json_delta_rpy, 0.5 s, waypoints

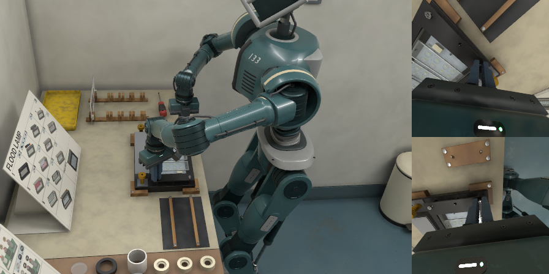R 301 -201 65, 1 -1 -100, -100 -10 -1, 8. L 415 91 64, 0 0 -100, 81 59 0, 8. Base. Camera 462 1297 1124, -14 -80 -59, -99 12 7

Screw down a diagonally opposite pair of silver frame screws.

{"right": {"position": {"x": -0.9, "y": -1.1, "z": 0.0}, "rotation": {"roll": -0.2, "pitch": 0.0, "yaw": 0.4}, "grip": 0.21}, "left": {"position": {"x": 0.0, "y": -1.0, "z": 1.0}, "rotation": {"roll": -0.1, "pitch": -0.2, "yaw": -1.2}, "grip": 0.21}, "base": {"forward": -0.1, "left": -0.1, "turn_left": 0.0}}
